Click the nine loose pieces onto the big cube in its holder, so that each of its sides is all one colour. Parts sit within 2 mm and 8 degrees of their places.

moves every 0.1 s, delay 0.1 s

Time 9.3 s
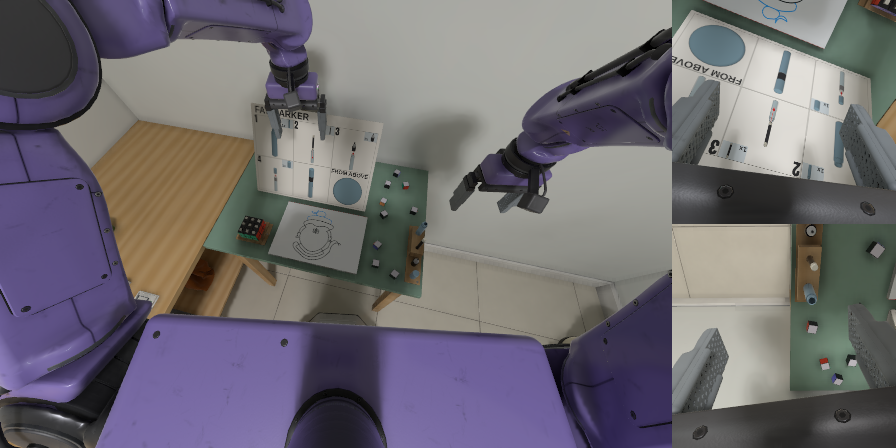C562 R577601313500600500400500506094e540500253 L479591358500600500400500506094e449510284 E503562

hold
R500497500 L500497500
R500490500e500491500 L500490500e500491500
R500481500e500482499 L500481500e500482500
R500472500e500474499 L500472500e500474499
R500468499e500472498 L500468499e500472499
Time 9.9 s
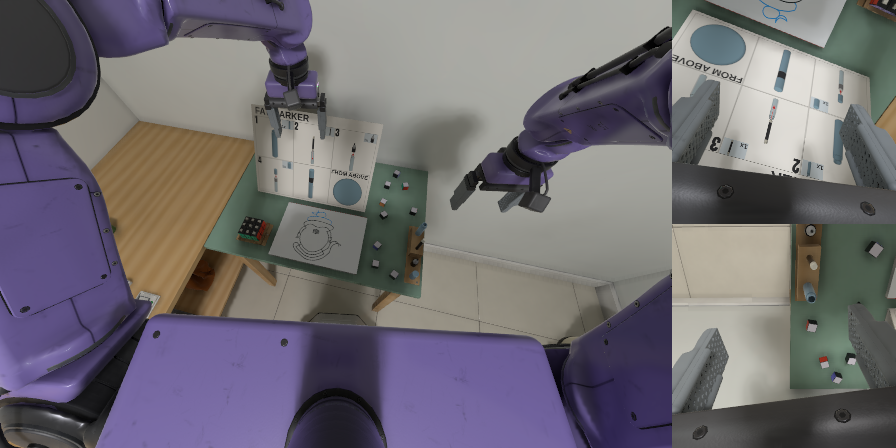C562 R577601313500600500400500506094e540499253 L479590358500600500400500506094e448509284 E503562

R500469500e500472498 L500469499e500472499
R500474500e500473501 L500474500e500473500
R500483500e501477504 L500483500e500477502
hold
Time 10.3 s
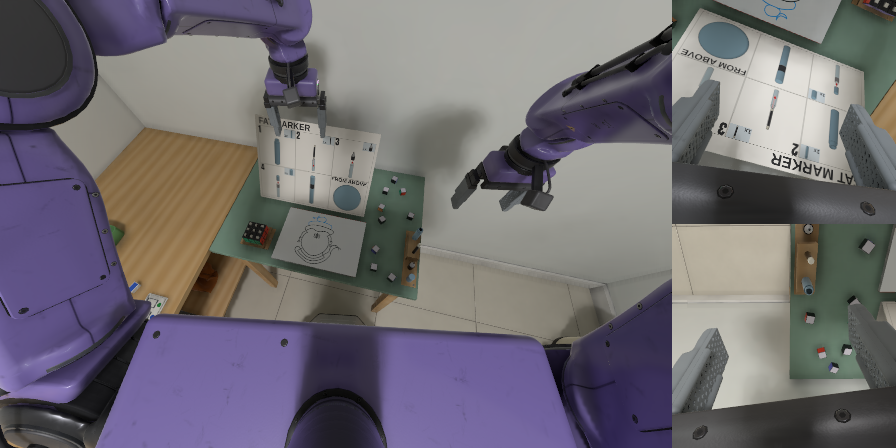C562 R577600313500600500400500506094e540499253 L479589358500600500400500506094e449509284 E503562

hold
hold
L500499500
hold
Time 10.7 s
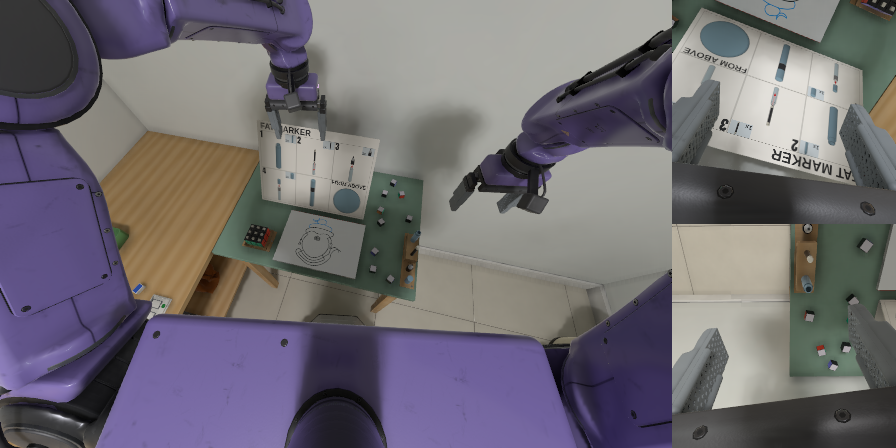C562 R577602313500600500400500506094e540500253 L479591358500600500400500506094e449510284 E503562

hold
R500499500
B499500506
B498500516
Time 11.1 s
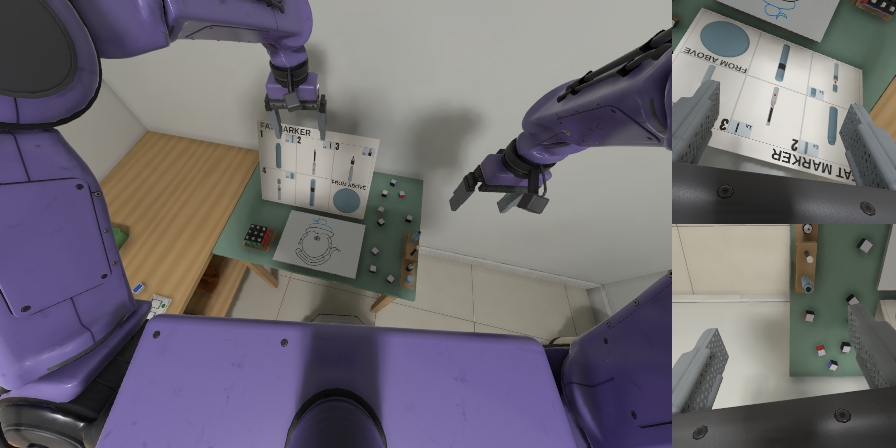C562 R577601313500600500400500506094e540500253 L479591358500600500400500506094e449510284 E503562

B496500528
R498499500 L498499499 B494500538
L497499499 B492500549
B491500558
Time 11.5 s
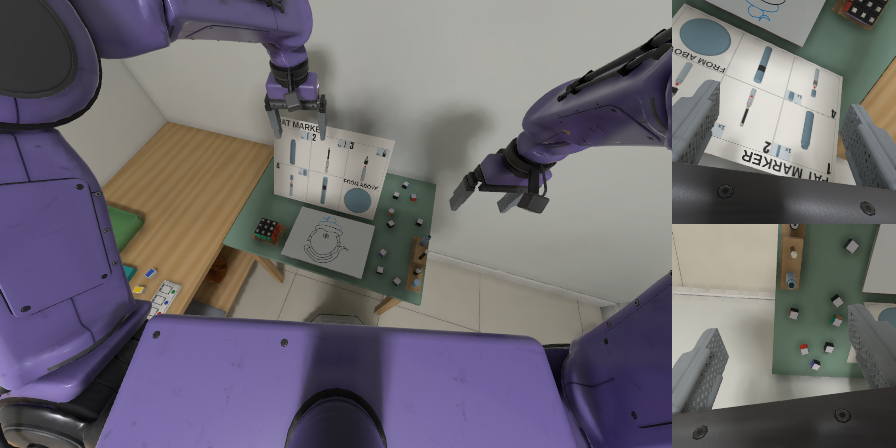C562 R577601313500600500400500506094e541500253 L479591358500600500400500506094e449510285 E503562

B490499566
R499500500 L499500499 B489499571
B488499576
L499500499 B487499579
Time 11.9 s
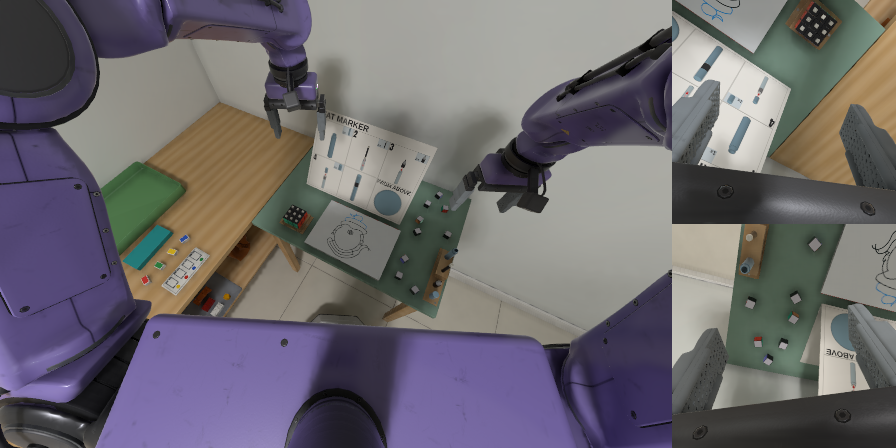C562 R577601313500600500400500506094e541500253 L478591358500600500400500506094e450510286 E503562

B487499581
B487499581
B488499579
R500500500 B488499576
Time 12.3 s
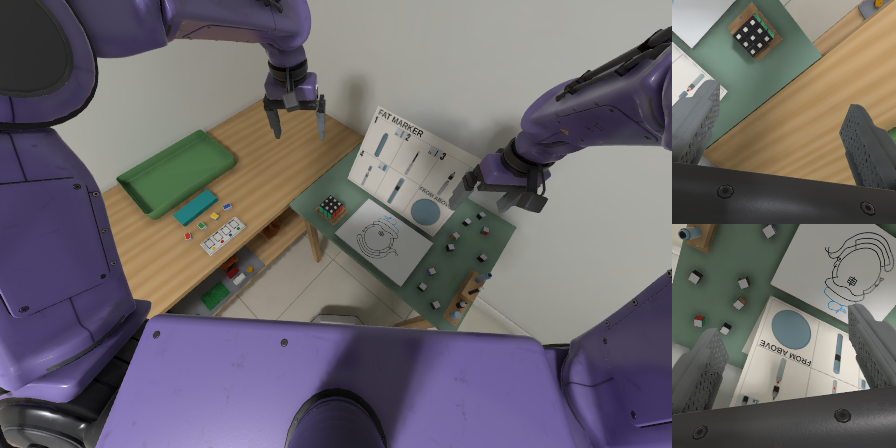C562 R577601314500600500400500506094e540500254 L478591358500600500400500506094e448510284 E503562

B489499571
B490499564
B491499556
B492500547
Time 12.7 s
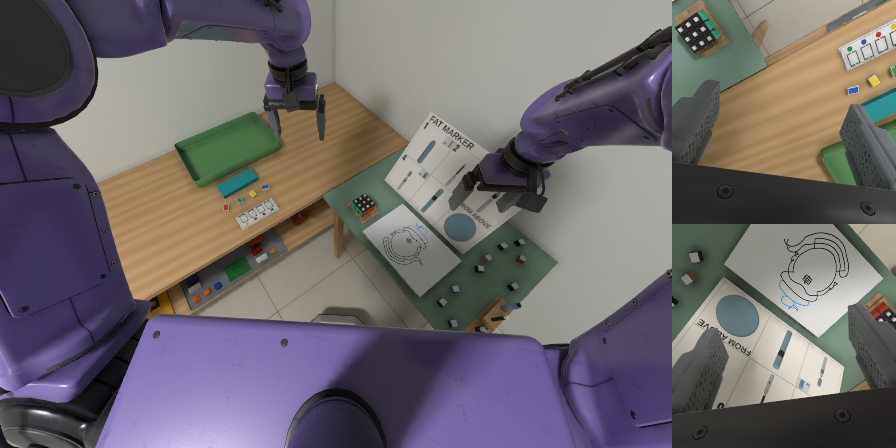C562 R577601314500600500400500506094e541500253 L478591358500600500400500506094e450510285 E503562

R502500499 L502500500 B494500538
B496500527
L502500501 B498500516
R502500500 L502500501
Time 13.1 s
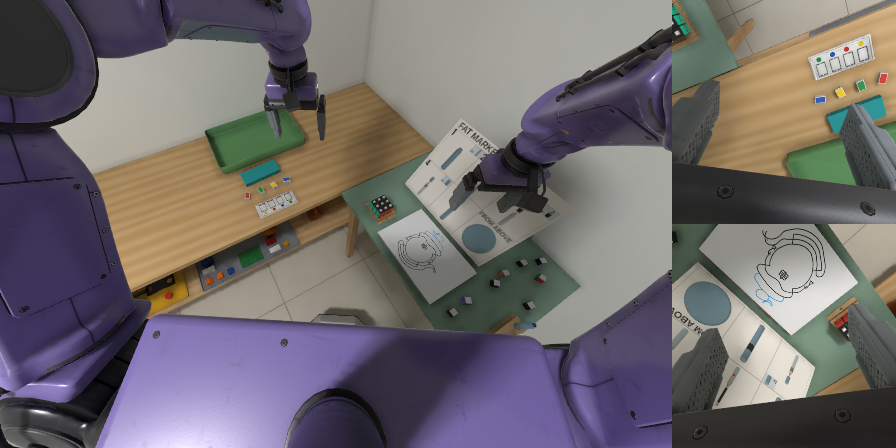C562 R577601313500600500400500506094e541500254 L479591358500600500400500506094e449510285 E503562

L502500501
hold
hold
hold
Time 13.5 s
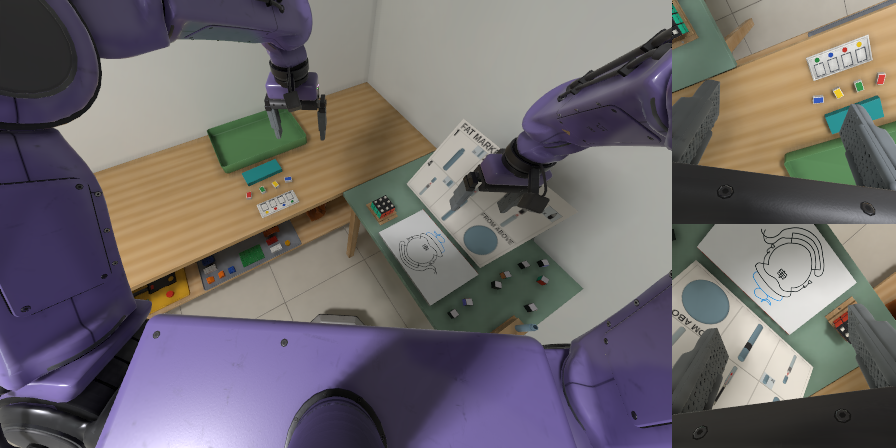C562 R577601313500600500400500506094e540500253 L479591358500600500400500506094e448510284 E503562

hold
E495499
E476496
E444490
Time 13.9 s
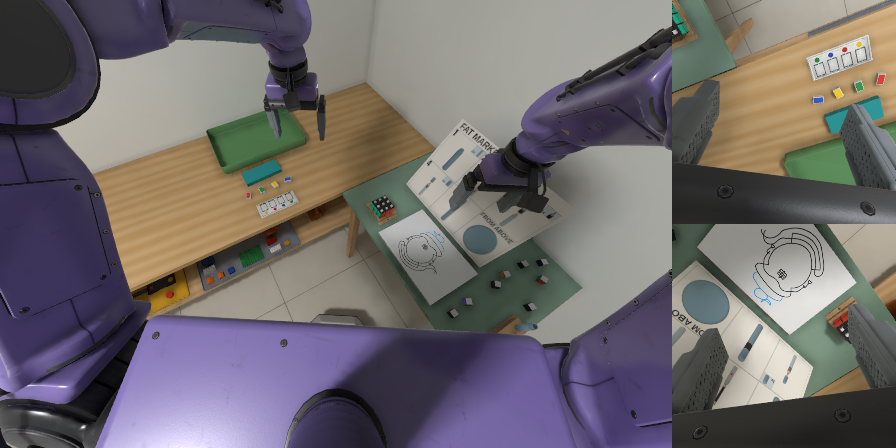C562 R576601314500600500400500505094e540500254 L478591358500600500400500505094e448510284 E503562

E410483
E381478
E366475
E365476
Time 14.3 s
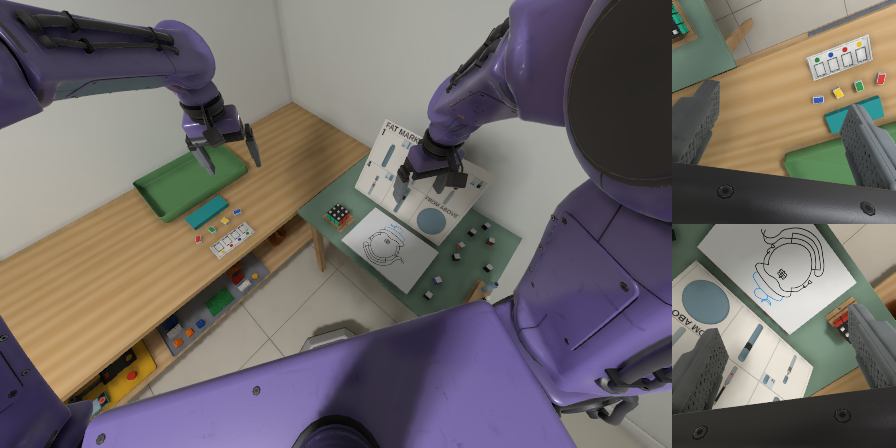C557 R532603338500600500408500461094e526502268 L425593334500600500408500461094e430512255 E477557

E380478
E408484
E445490
hold
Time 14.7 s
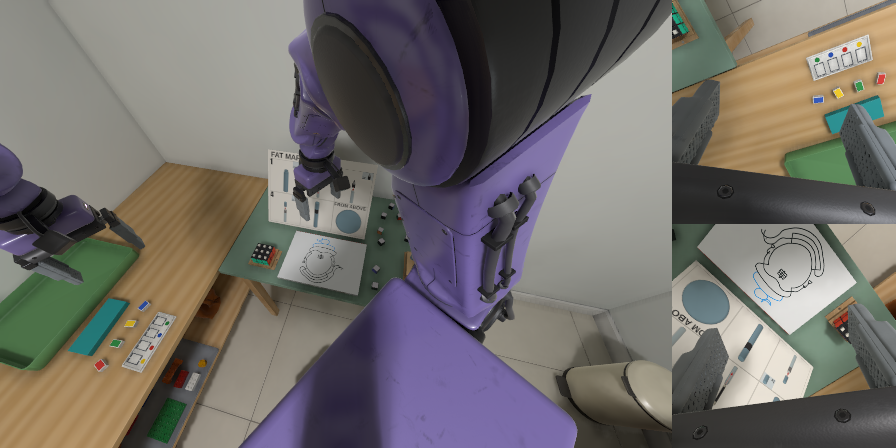C553 R483605340500600500433500426094e507503274 L387594291500600500433500426094e426513222 E452553

hold
hold
hold
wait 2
R510504504500494500495e508496510
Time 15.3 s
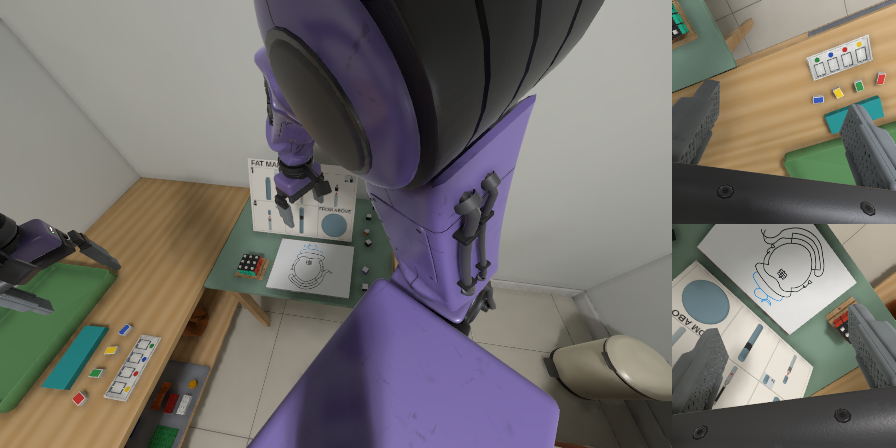C553 R480605340500600500436500424094e506504275 L385594288500600500435500424094e427513219 E450552

R521509510500488500486e515493520
R537517518500479500500e523492532
R549523525500471500489e526493540
R557527529500466500500
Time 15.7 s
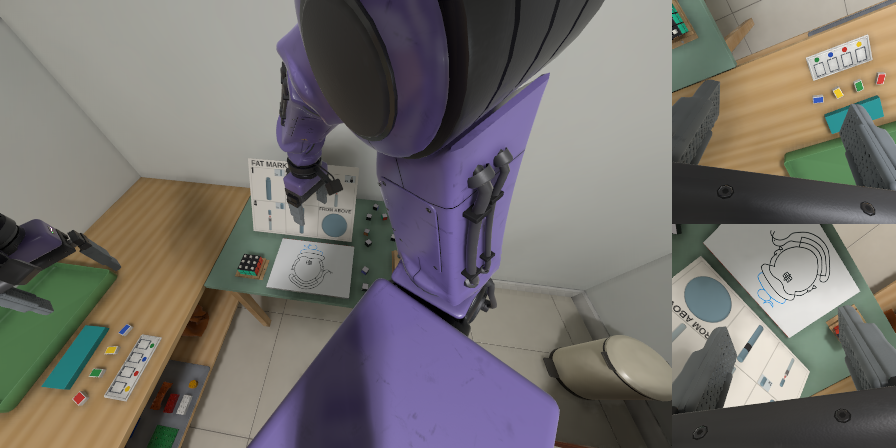C553 R485607343500600500445500417080e510502280 L385595288500600500435500424094e427513219 E450552

R561528530500463500490
R563529530501462500500
R564529530501462500490
R564530530501462499500e534511544
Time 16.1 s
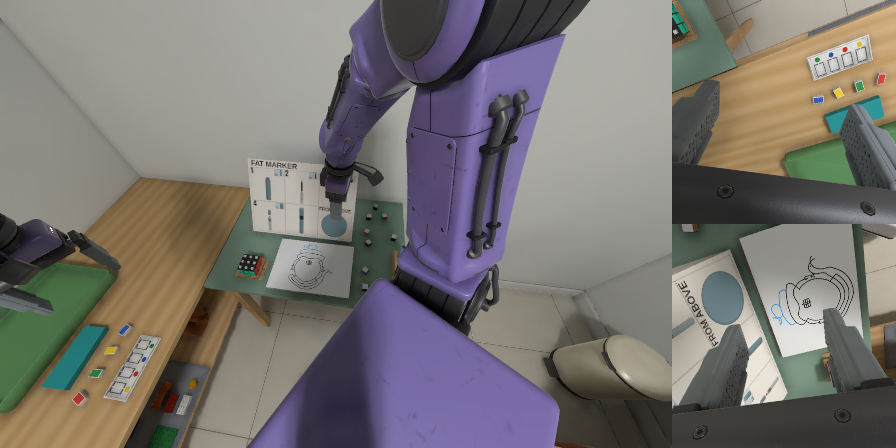C553 R507617353499600499487499401050e525501300 L385594287500600500435500424094e427513219 E450552

R564529531501462499491e526514541
R562528530501463499500e521516538
R559526528501465499496e519517535
R549522523501471499500e518516528
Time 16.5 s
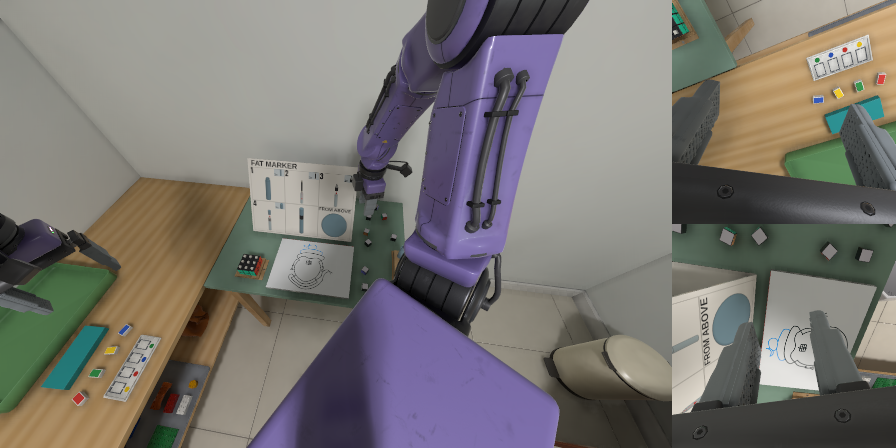C553 R525626362499600499525500403040e532505310 L385594287500600500435500424094e426513219 E450552

R538516518501478499500e514513521
R523509511501487499500e508508512
Re503504506
hold
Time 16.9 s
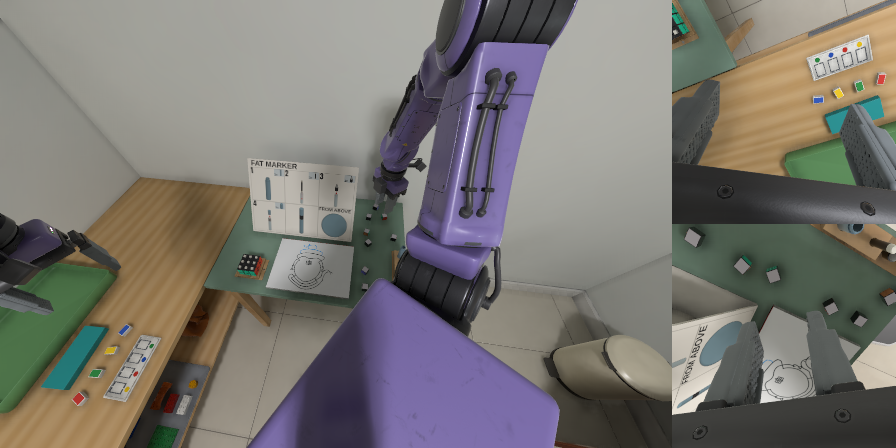C553 R539632368500600499551500414036e538510319 L385594287500600500435500424094e426513219 E450552

hold
hold
hold
R504510502500505500500
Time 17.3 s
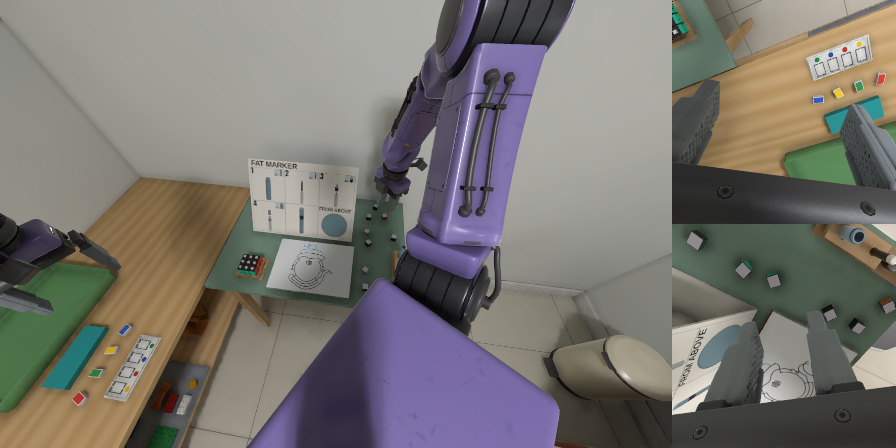C553 R540632369500600500552500415036e538510319 L385594288500600500435500424094e427513219 E450552

R509522504500512500500
R516539507500521500500
R522552510500528500500
R526562511500532500500
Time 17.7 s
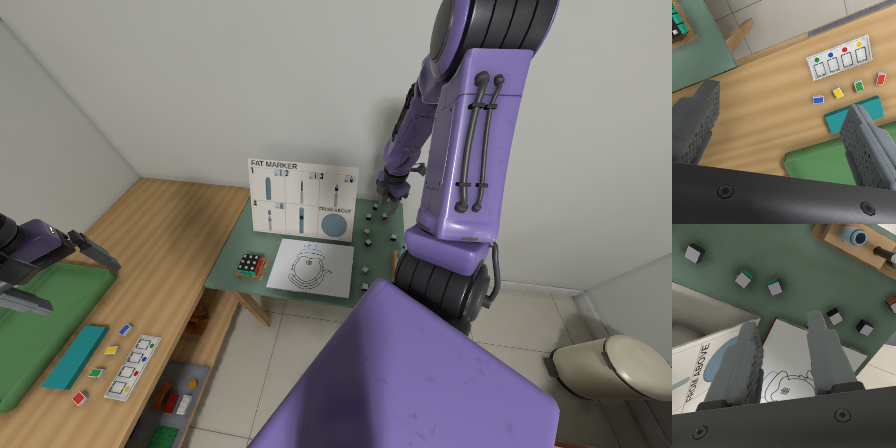C553 R543640370500600500539500408036e539516327 L385594288500600500435500424094e427513219 E450552

R528566511500535500500
R529566511501536500500
R528565510501535500500
R525562509501532500500
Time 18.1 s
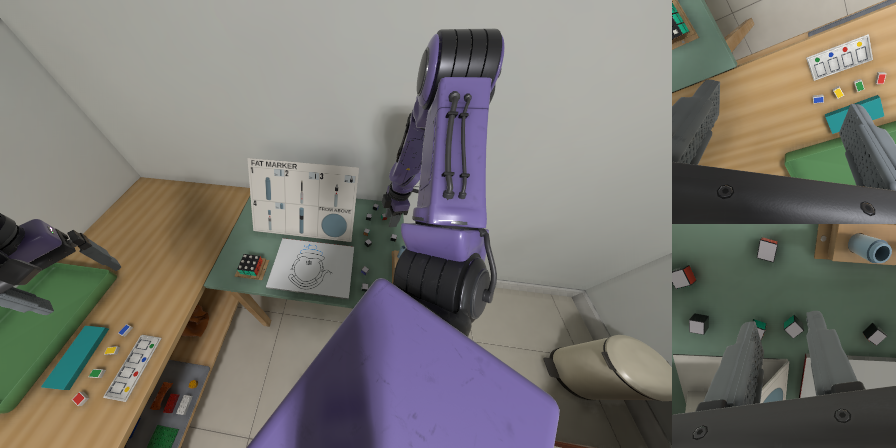C553 R552662374500600499500499400036e543533340 L385594287500600500435500424094e426513219 E450552

R522558508501528500500
R517549506501520500500e508546517
R511539505501513500500e505537512
R505524503501507500500e502524507
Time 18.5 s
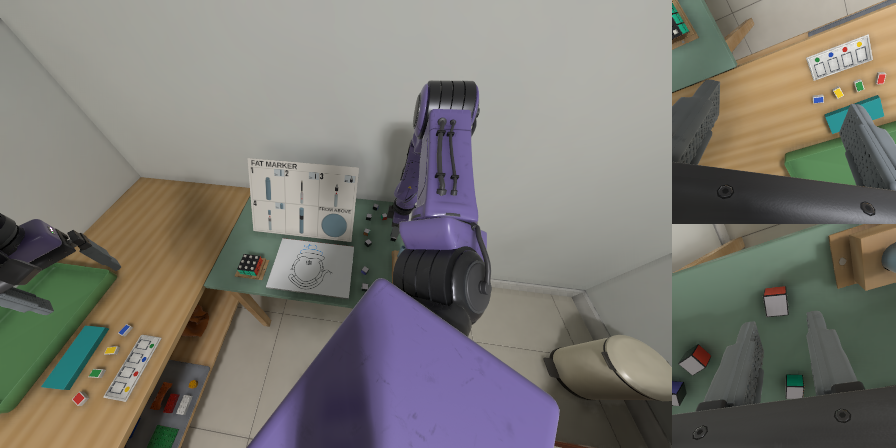C553 R559681376500600500471499404036e547549347 L385594287500600500435500424094e426513219 E450552

Re502512503
R500503500
hold
hold
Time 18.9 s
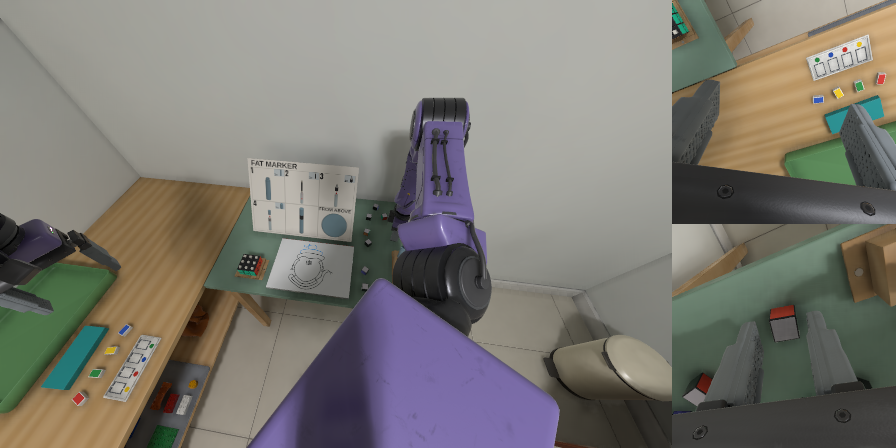C553 R560685377500600500467500406036e547552348 L385594287500600500435500424094e427513219 E450552

hold
R499507500
R499512500500499500500
R499512500
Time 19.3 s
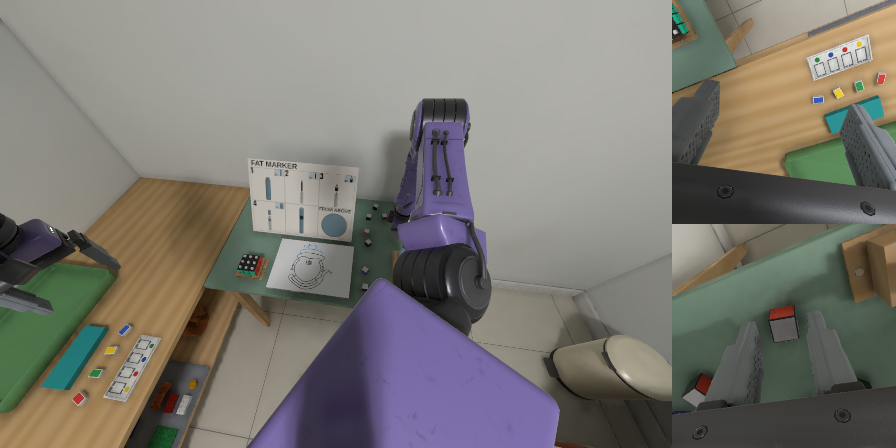C553 R559687377500600500467500406036e548554348 L385594288500600500435500424094e426513219 E450552

R500507500
hold
hold
hold
R500499499500500500464
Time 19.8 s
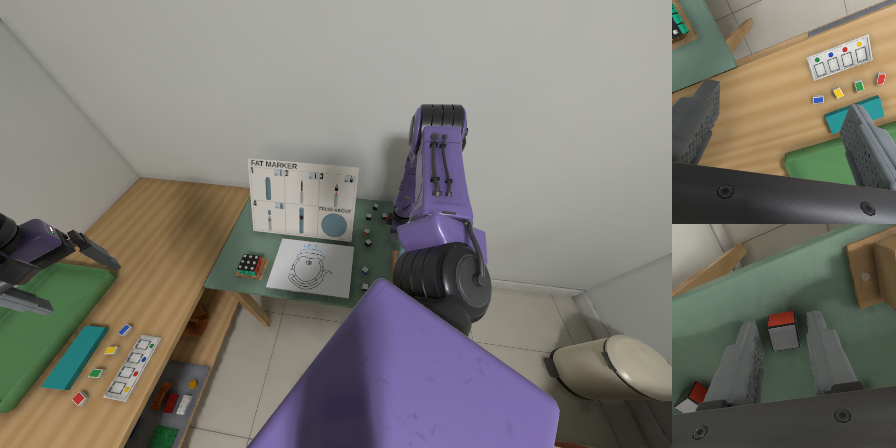C553 R559688377500600500468500405036e548555348 L385594288500600500435500424094e426513219 E450552

hold
hold
R500500500
R499498500
R496487499
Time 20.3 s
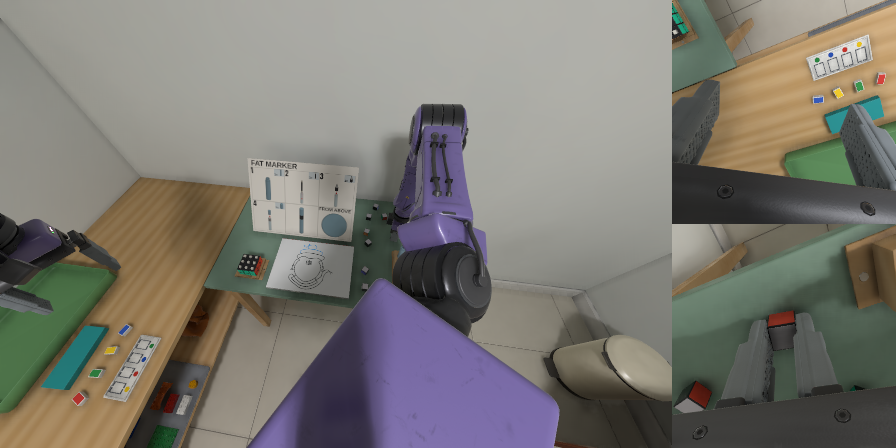C553 R559688377500600500468500405020e548555348 L385594287500600500435500424094e426513219 E450552

R489475497
R470468493500499500500
R450468487500498500500
R433475483500497499500
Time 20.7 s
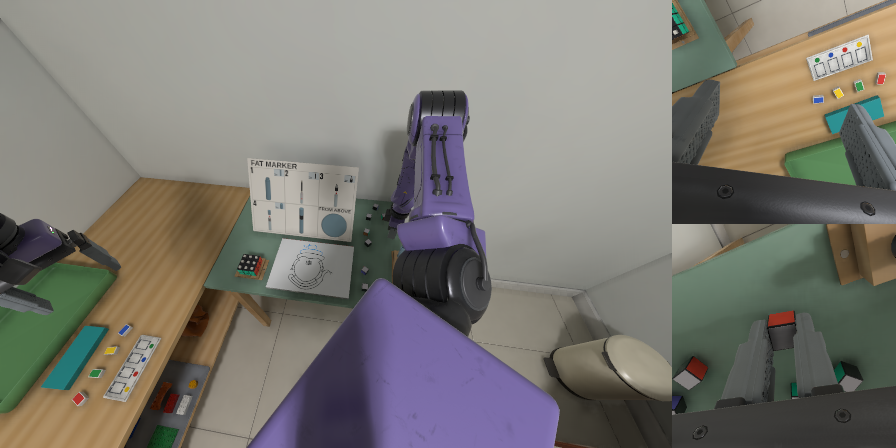C553 R551680375499600501469500405020e542546347 L385594288500600500435500424094e426513219 E450552

R425482480499497499500
R422488479499497500500
R421490479499497500500
R421491479500497501500
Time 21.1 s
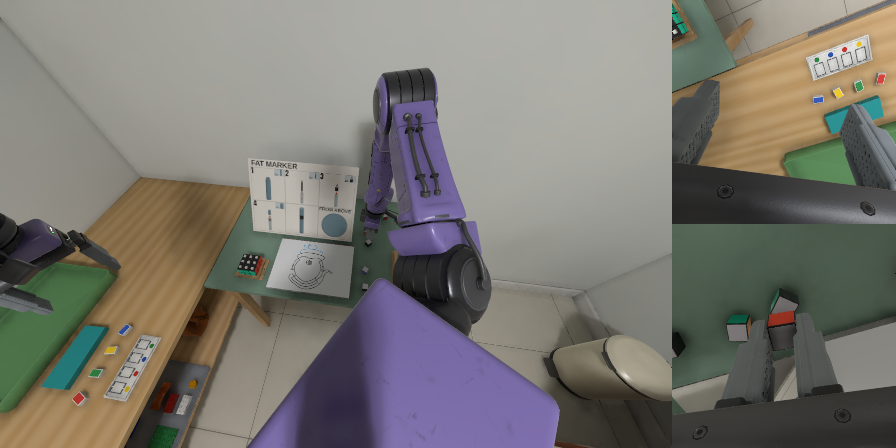C553 R530675370500600500471500404020e528540344 L385594288500600500435500424094e427513219 E450552

R421491479500496501500
R420491478500496501500
R421490479
R420490479499497500500e442498463
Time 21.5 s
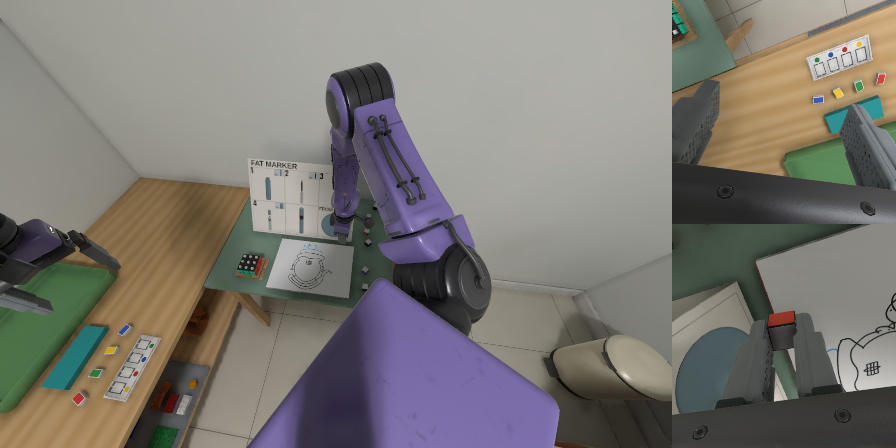C553 R503672363500600501475501403020e508537338 L385594288500600500435500424094e427513219 E450552

R420490479499497500500e444501459
R420491478499496500500
R420491479500496501500
R421491479
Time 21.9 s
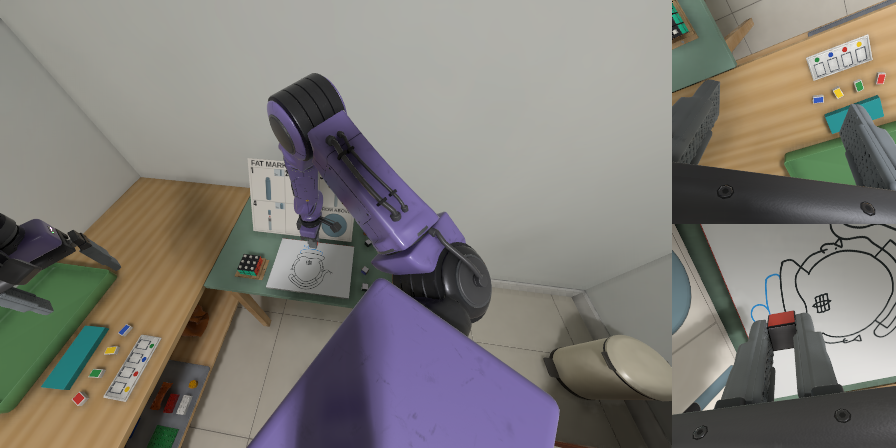C553 R473668356500600500479500402020e486538321 L385594288500600500435500424094e427513219 E450552

R421490479500497501500
R421490479500497500500
R421491479500496500500e478515474
R424495479e484519487
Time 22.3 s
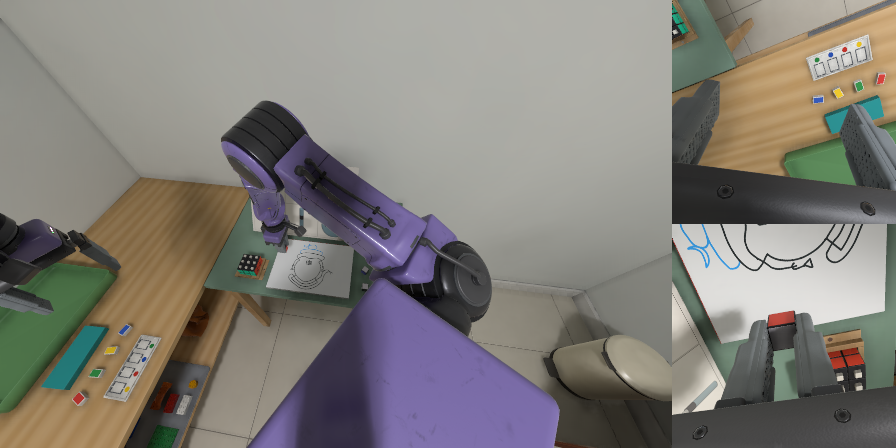C553 R447665349501600500483500401020e475542309 L385594288500600500435500424094e427513219 E450552

R430499481500497501500e490522499
R446508486500498501500e492526504
R463515491
R481514496
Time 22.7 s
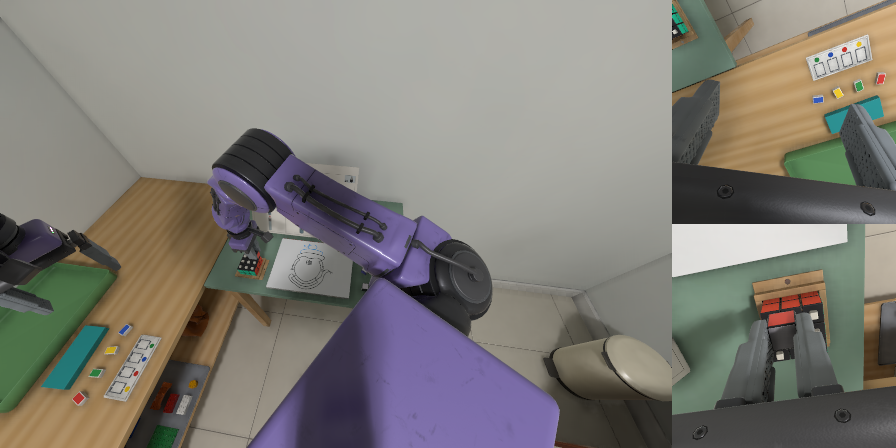C553 R427667344500600500486500401020e472550309 L385594287500600500435500424094e427513219 E450552

R492509498
hold
hold
R500500500
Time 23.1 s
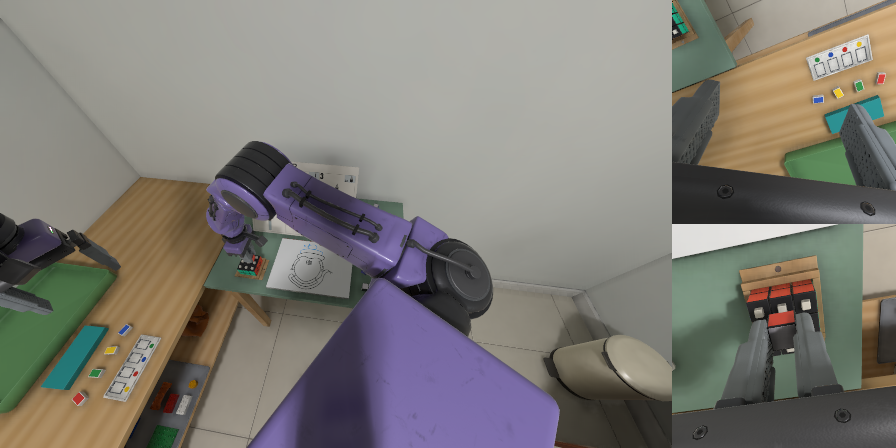C553 R425669343500600500486500401020e471552309 L385594288500600500435500424094e427513219 E450552

hold
R500504501
R501511501
R502516501
R502517501
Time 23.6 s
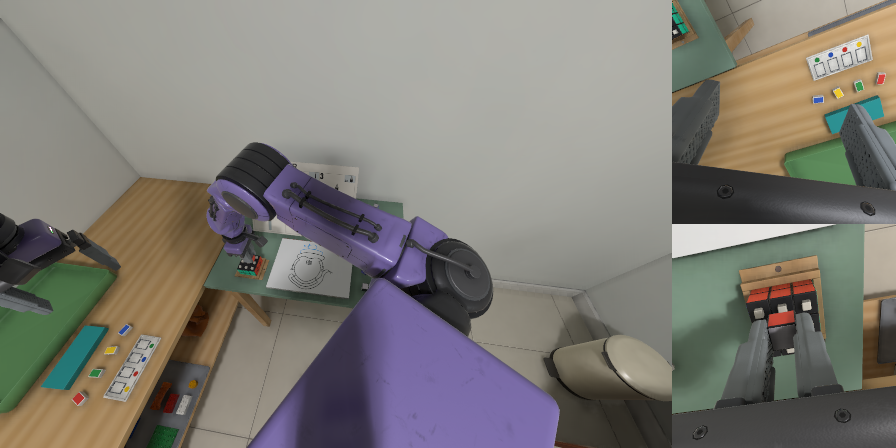C553 R425671343500600500486500401020e471555310 L385594288500600500435500424094e427513219 E450552

R501513501
R501509500
R500506500
R499504500
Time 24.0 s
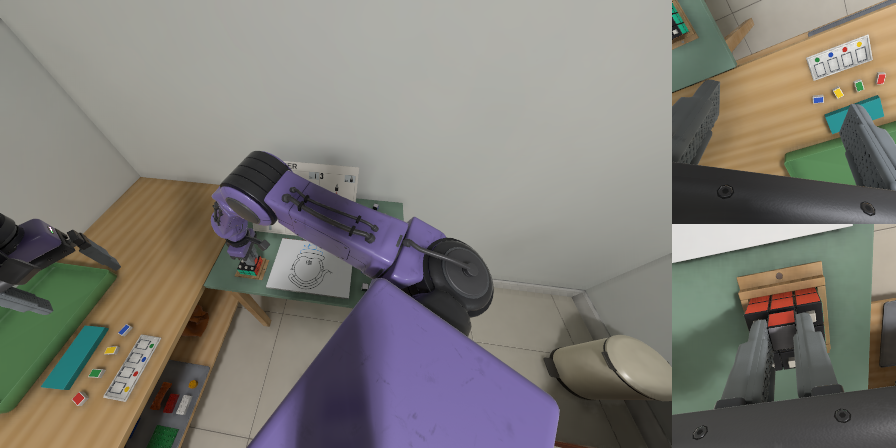C553 R425675344500600500486500401020e471558310 L385594287500600500435500424094e427513219 E450552

R499504501
R500504501
R501505501
R501507500
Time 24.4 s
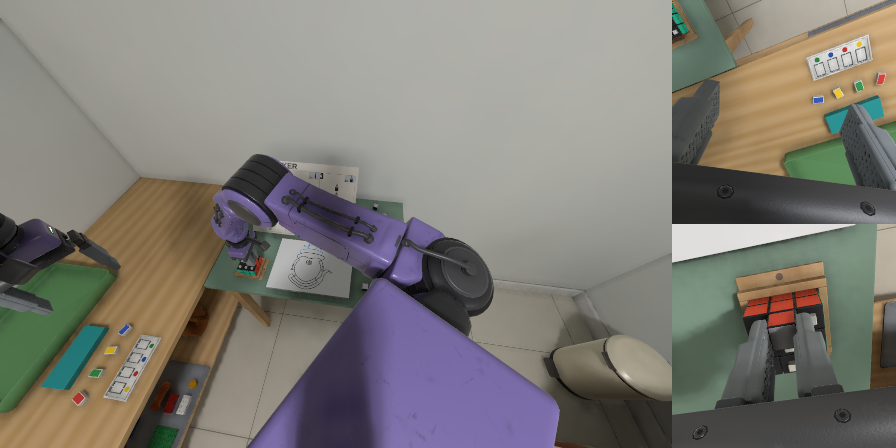C553 R425676344500600500486500401020e470559311 L385594288500600500435500424094e426513219 E450552

R501510500
R501513500
R501515500
hold
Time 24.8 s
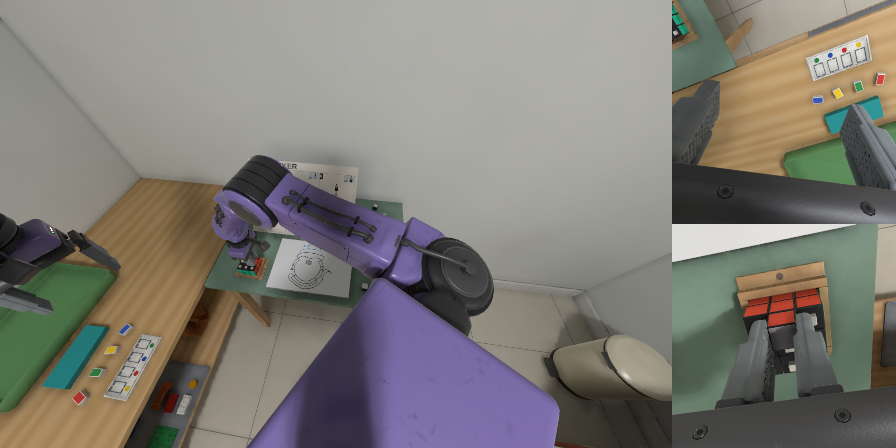C552 R425677345499600501486501401020e470560312 L385594288500600500435500424094e426513220 E450552

R501511500
R501505500
R501502500
hold
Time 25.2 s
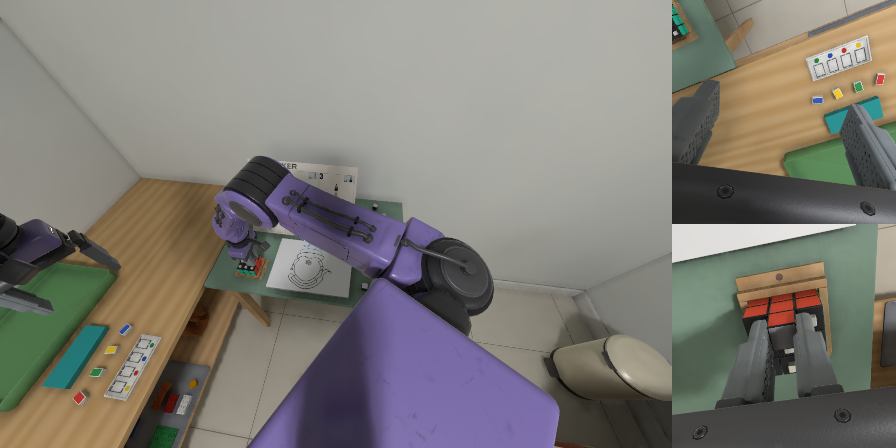C553 R425676344499600500486500401020e470559311 L385594288500600500435500424094e426513220 E450552

hold
hold
hold
hold
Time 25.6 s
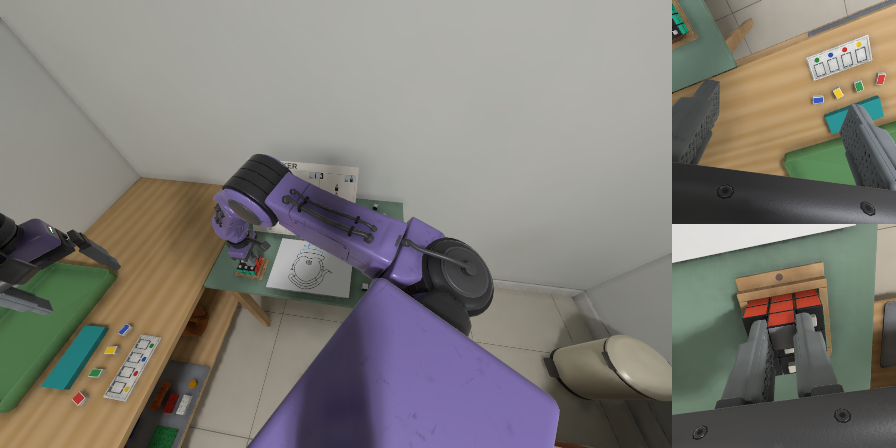C553 R425676344500600500486500401020e470559311 L385594288500600500435500424094e426513219 E450552

R501502500500500500516
hold
R500501500
hold
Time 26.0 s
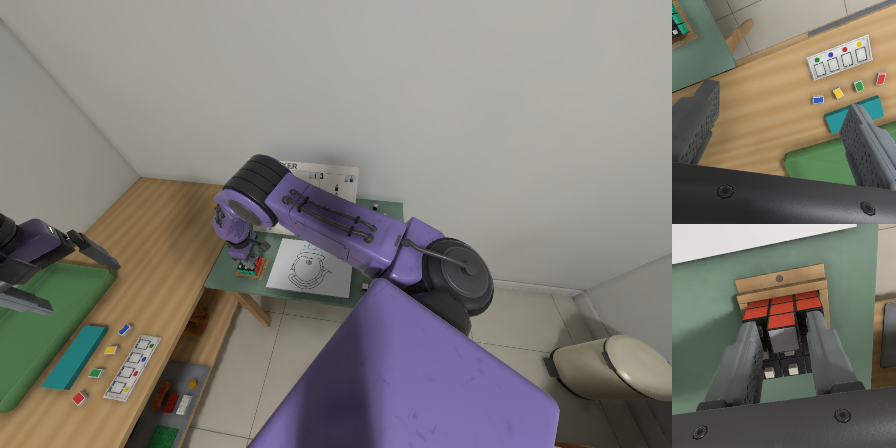C553 R426677344500600500486500401036e471559311 L385594287500600500435500424094e427513219 E450552

R500497500
R501487500
R505476499
R523472495
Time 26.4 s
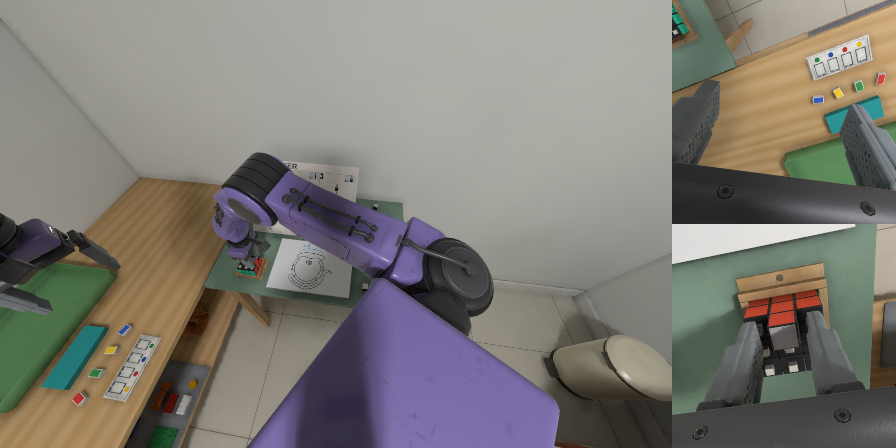C553 R426674344499600500486500401036e471556310 L385594287500600500435500424094e427513219 E450552

R544476491
R563487487
R572497486
R576505485
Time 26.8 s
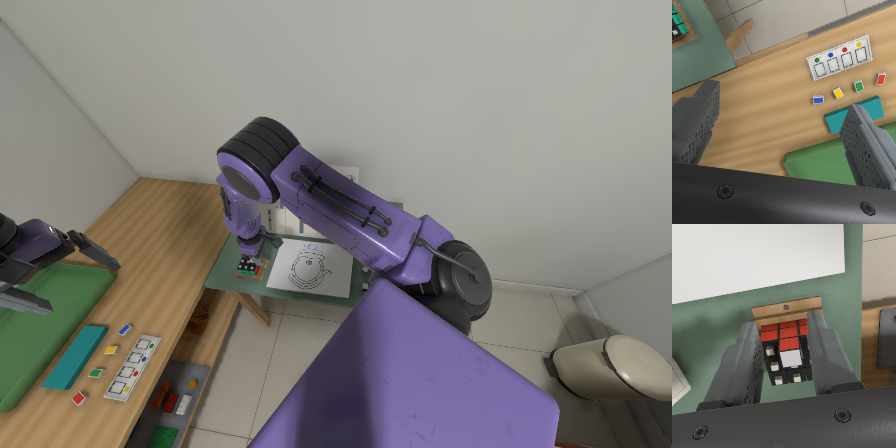C553 R440668341499600501486500401036e475545311 L385594288500600500435500424094e427513219 E450552

R576509485
R576510484
R575510484
R575509484
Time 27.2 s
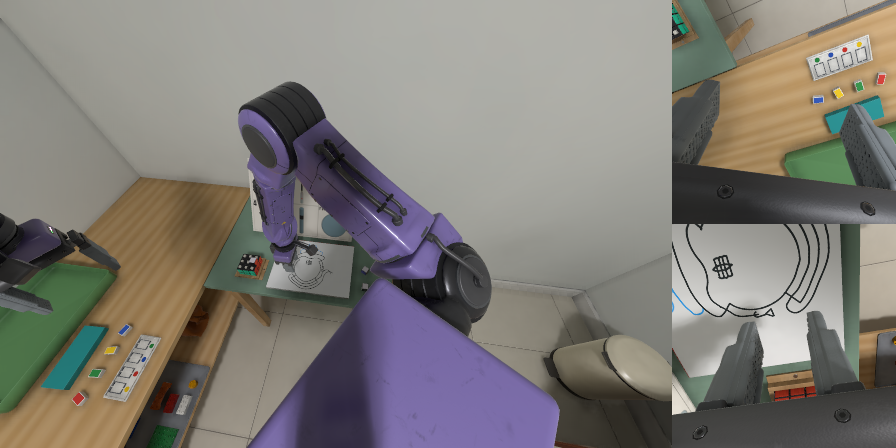C553 R465671336499600500486500401036e483536316 L385594287500600500435500424094e427513219 E450552

R576509484
R576509485
R575509485
R575510485
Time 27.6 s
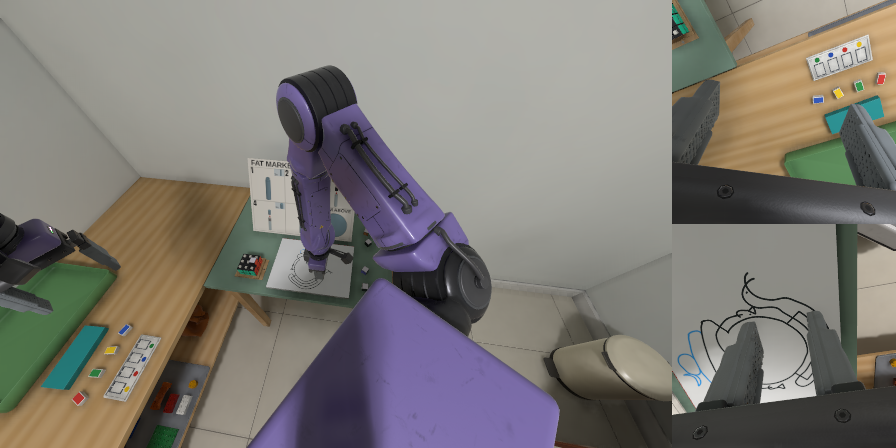C553 R493674330499600500486500401036e496535329 L385594288500600500435500424094e426513219 E450552

R574511485
R569514485e541520534
R562518487e539526531
R547522490e529531525
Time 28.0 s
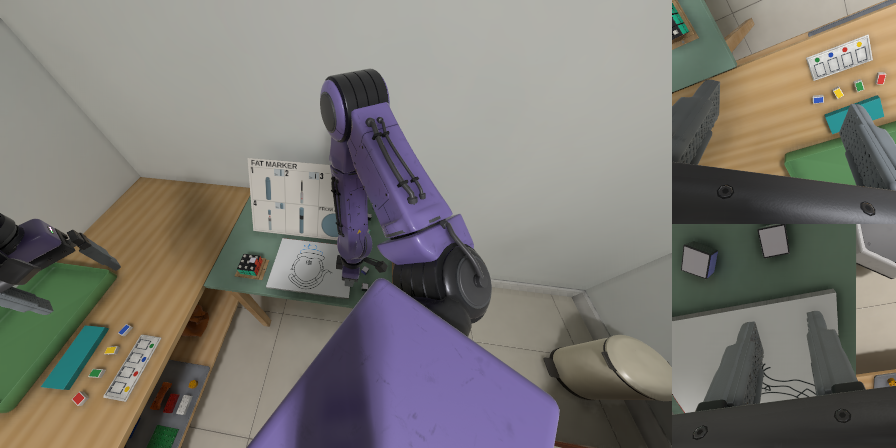C553 R514678326499600500486500401036e506539338 L385594288500600500435500424094e426513219 E450552

R532524493e519531519
R517518497e509522511
Re503512505
hold
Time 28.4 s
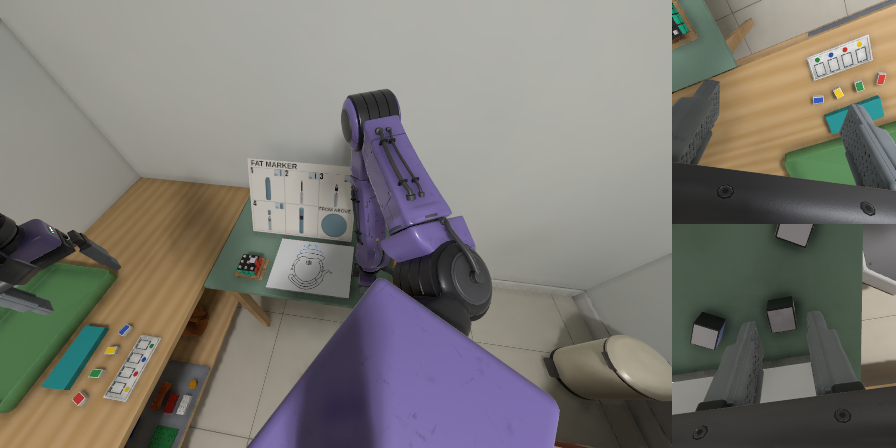C553 R524685324499600500486500401036e515548345 L385594287500600500435500424094e426513219 E450552

hold
hold
hold
R499507500
R499512500
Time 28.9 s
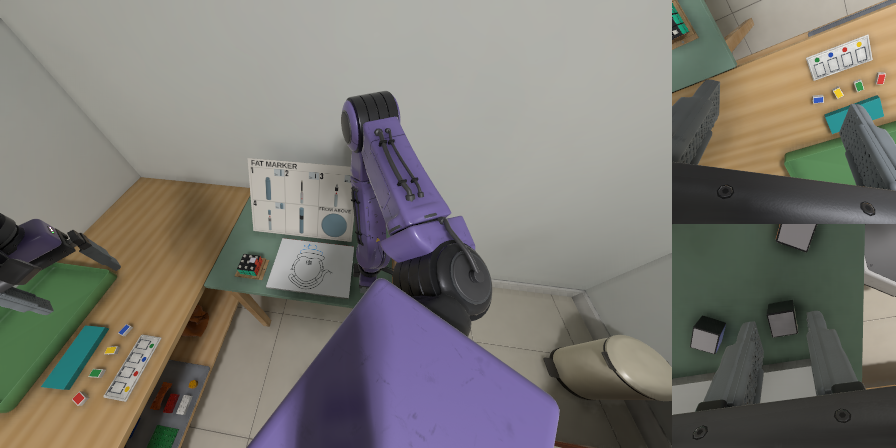C553 R524685324499600500486500401036e515550345 L385594288500600500435500424094e426513219 E450552

R499512500500501500500
R499507500
hold
hold
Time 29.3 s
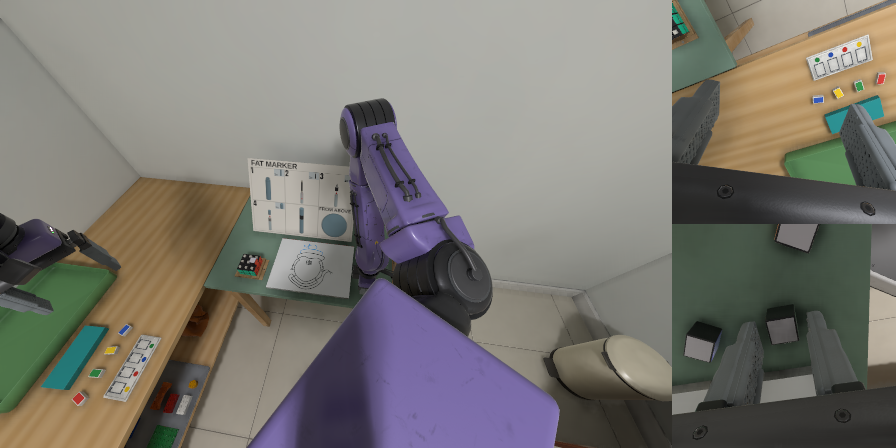C553 R524688324500600500485500401036e514553346 L385594287500600500435500424094e427513219 E450552

hold
R500500500500500500464
hold
hold
hold
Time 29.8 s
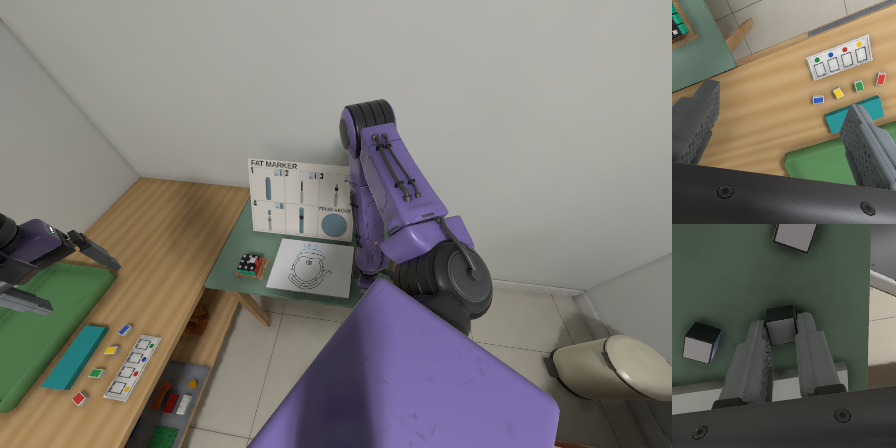C553 R524688324499600500485500401020e514553346 L385594288500600500435500424094e427513219 E450552

R500492500
R499479500
R488468500
R467465501
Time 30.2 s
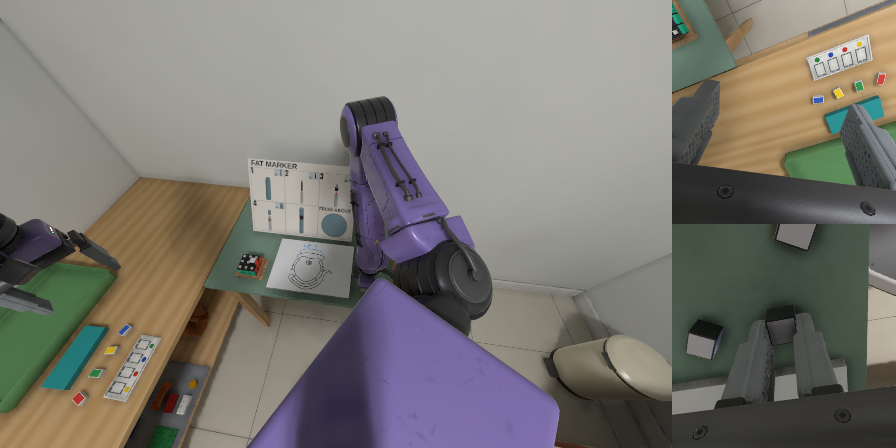C553 R524685324499600500485500401020e514547344 L385594287500600500435500424094e426513219 E450552

R447470503
R431480507
R422488510
R419491513
